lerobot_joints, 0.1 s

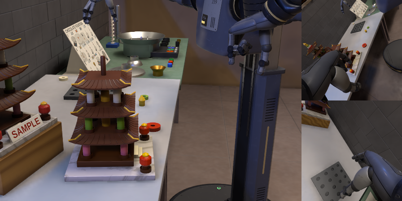R joints 94 84 -74 131 -102 79 -135, 438 -319 316, 0 0 -100, 100 5 0, 96, tips 15 -12 123, 21 106 124, 4 106 125, -13 107 122, -28 104 102. L joints 78 115 -69 104 139 -88 -74, 282 481 315, 4 -9 -99, -38 92 -10, 43, tips 15 -7 125, 15 -86 125, 7 -43 74, -10 -40 66, -21 -39 60. Torso joints 675. Base. Camera 793 1238 540, -32 -89 -34, -94 34 0
{"right_j1.pos": 94.5, "right_j2.pos": 83.9, "right_j3.pos": -73.6, "right_j4.pos": 130.7, "right_j5.pos": -101.9, "right_j6.pos": 78.8, "right_j7.pos": -135.0, "right_grip.pos": 100, "right_thumb_x.pos": 15.0, "right_thumb_y.pos": -12.0, "right_thumb_z.pos": 123.1, "right_index_x.pos": 21.1, "right_index_y.pos": 105.6, "right_index_z.pos": 124.2, "right_middle_x.pos": 4.0, "right_middle_y.pos": 106.3, "right_middle_z.pos": 125.3, "right_ring_x.pos": -12.5, "right_ring_y.pos": 106.7, "right_ring_z.pos": 121.6, "right_little_x.pos": -28.1, "right_little_y.pos": 104.4, "right_little_z.pos": 102.2, "left_j1.pos": 77.7, "left_j2.pos": 115.4, "left_j3.pos": -68.5, "left_j4.pos": 104.4, "left_j5.pos": 139.2, "left_j6.pos": -87.6, "left_j7.pos": -74.3, "left_grip.pos": 45, "left_thumb_x.pos": 15.0, "left_thumb_y.pos": -6.5, "left_thumb_z.pos": 124.5, "left_index_x.pos": 15.0, "left_index_y.pos": -86.4, "left_index_z.pos": 125.4, "left_middle_x.pos": 6.6, "left_middle_y.pos": -43.2, "left_middle_z.pos": 74.1, "left_ring_x.pos": -9.9, "left_ring_y.pos": -40.3, "left_ring_z.pos": 65.8, "left_little_x.pos": -21.0, "left_little_y.pos": -38.9, "left_little_z.pos": 59.7, "t1.pos": 674.6, "forward.pos": 0.0, "left.pos": 0.0, "turn_left.pos": 0.0}

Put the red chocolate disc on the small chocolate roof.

{"right_j1.pos": 94.5, "right_j2.pos": 83.9, "right_j3.pos": -73.6, "right_j4.pos": 130.7, "right_j5.pos": -101.9, "right_j6.pos": 78.8, "right_j7.pos": -135.0, "right_grip.pos": 100, "right_thumb_x.pos": 14.9, "right_thumb_y.pos": -12.0, "right_thumb_z.pos": 123.1, "right_index_x.pos": 21.1, "right_index_y.pos": 105.6, "right_index_z.pos": 124.3, "right_middle_x.pos": 3.9, "right_middle_y.pos": 106.3, "right_middle_z.pos": 125.3, "right_ring_x.pos": -12.6, "right_ring_y.pos": 106.7, "right_ring_z.pos": 121.6, "right_little_x.pos": -28.2, "right_little_y.pos": 104.3, "right_little_z.pos": 102.2, "left_j1.pos": 77.0, "left_j2.pos": 115.1, "left_j3.pos": -71.1, "left_j4.pos": 113.3, "left_j5.pos": 138.2, "left_j6.pos": -78.6, "left_j7.pos": -70.4, "left_grip.pos": 45, "left_thumb_x.pos": 15.0, "left_thumb_y.pos": -6.4, "left_thumb_z.pos": 124.5, "left_index_x.pos": 15.1, "left_index_y.pos": -86.6, "left_index_z.pos": 125.3, "left_middle_x.pos": 6.5, "left_middle_y.pos": -43.5, "left_middle_z.pos": 73.6, "left_ring_x.pos": -9.9, "left_ring_y.pos": -40.3, "left_ring_z.pos": 65.6, "left_little_x.pos": -21.0, "left_little_y.pos": -39.0, "left_little_z.pos": 59.1, "t1.pos": 674.6, "forward.pos": 0.0, "left.pos": 0.0, "turn_left.pos": 0.0}
